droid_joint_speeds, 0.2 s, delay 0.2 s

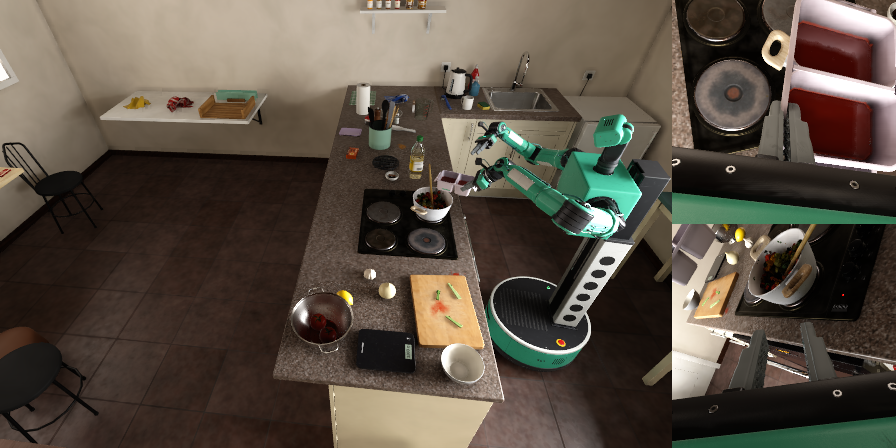R joints 23 60 3 116 -76 66 9, 557 -324 245, 52 76 -40, 55 -65 -53, 31. L joints 131 42 -113 113 82 -58 -116, 635 145 312, 67 -18 -72, -22 -97 4, 3. Torso joints 634. Base. Camera 834 1632 1305, 21 -73 -65, -97 -25 -3

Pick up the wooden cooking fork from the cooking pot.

[0.78, -0.49, -0.66, -0.70, -0.05, 0.41, 0.37, 0.71, -0.20, -0.09, 0.01, -0.34, 0.04, 0.17, -0.17, 1.00, -0.007, 0.000, 0.000, 0.00]
